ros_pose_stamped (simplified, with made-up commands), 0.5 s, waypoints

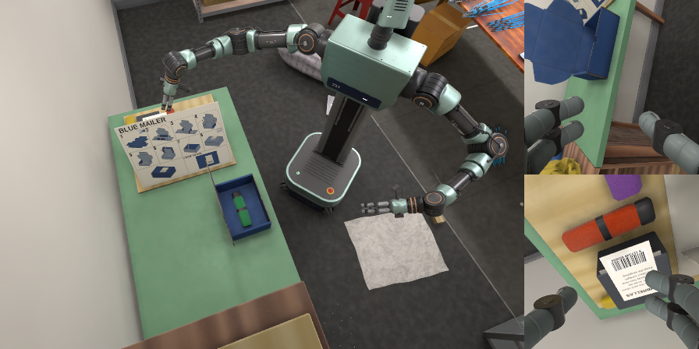R 487 -701 948, 21 -31 -93, 85 53 2, 57, tips 0 -38 145, 12 36 147, -12 36 147. L 470 261 931, 43 -81 -41, -48 18 -86, 46, tips 0 32 145, 12 -31 146, -12 -31 147. Base. Camera 1015 104 2038, -37 -21 -90, -53 85 2
right_pose: {position: {x: 0.4868, y: -0.7005, z: 0.9483}, orientation: {x: 0.480, y: 0.857, z: -0.083, w: 0.171}}
right_gripper: {position: 0.0571}
right_thumb: {thumb_x: 0.0000, thumb_y: -0.0378, thumb_z: 0.1450}
right_index: {index_x: 0.0115, index_y: 0.0364, index_z: 0.1469}
right_middle: {middle_x: -0.0115, middle_y: 0.0364, middle_z: 0.1467}
left_pose: {position: {x: 0.4702, y: 0.2605, z: 0.9312}, orientation: {x: -0.340, y: 0.768, z: -0.542, w: 0.038}}
left_gripper: {position: 0.0461}
left_thumb: {thumb_x: 0.0000, thumb_y: 0.0319, thumb_z: 0.1451}
left_index: {index_x: 0.0115, index_y: -0.0311, index_z: 0.1465}
left_middle: {middle_x: -0.0115, middle_y: -0.0314, middle_z: 0.1465}
base: {forward: 0.0000, left: 0.0000, turn_left: 0.000}

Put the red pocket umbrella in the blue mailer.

right_pose: {position: {x: 0.4944, y: -0.7174, z: 0.8475}, orientation: {x: 0.323, y: 0.927, z: -0.064, w: 0.181}}
right_gripper: {position: 0.0579}
right_thumb: {thumb_x: 0.0000, thumb_y: -0.0381, thumb_z: 0.1450}
right_index: {index_x: 0.0115, index_y: 0.0372, index_z: 0.1470}
right_middle: {middle_x: -0.0115, middle_y: 0.0371, middle_z: 0.1468}
left_pose: {position: {x: 0.4699, y: 0.2611, z: 0.9312}, orientation: {x: -0.339, y: 0.768, z: -0.541, w: 0.038}}
left_gripper: {position: 0.0460}
left_thumb: {thumb_x: 0.0000, thumb_y: 0.0312, thumb_z: 0.1453}
left_index: {index_x: 0.0115, index_y: -0.0313, index_z: 0.1464}
left_middle: {middle_x: -0.0115, middle_y: -0.0317, middle_z: 0.1465}
base: {forward: 0.0000, left: 0.0001, turn_left: 0.000}
